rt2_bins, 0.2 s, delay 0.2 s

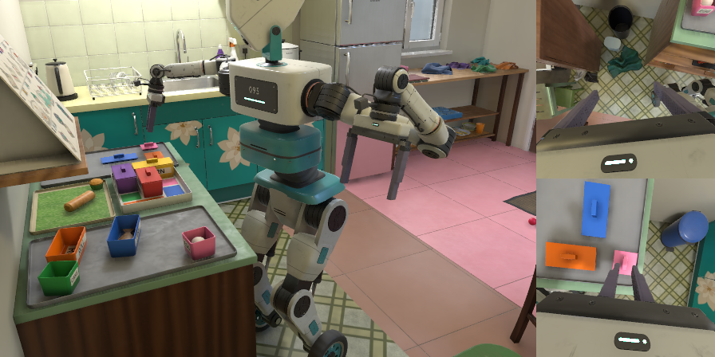R 139 -740 96, 24 -10 -97, -37 -93 0, 28. L 225 499 221, 26 0 -97, 0 -100 0, 128. Base. Camera 1091 1087 675, -62 -68 -39, -73 68 -2

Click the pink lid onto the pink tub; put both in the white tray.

0 130 127 120 128 128 128 200 128 128 128 128 128 128 0 128 128 128
